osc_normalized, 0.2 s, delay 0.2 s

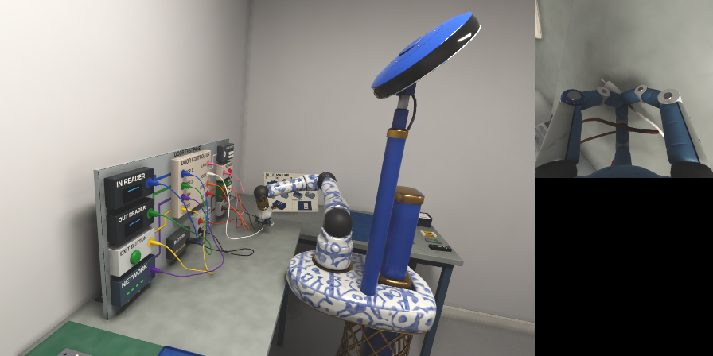R 412 -356 49, -3 -52 -85, 3 85 -52, 2, tips 0 -9 130, 8 1 133, -8 1 133. Base. Camera 137 1055 663, 19 -95 -24, -97 -22 8

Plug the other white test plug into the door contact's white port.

[0.077, 0.020, 0.294, -0.017, 0.120, 0.262, 0.98, 0.000, 0.007, -0.003, -0.013, -0.010, -0.014, 0.009, -0.006, -0.009, 0.000, 0.000, 0.000]
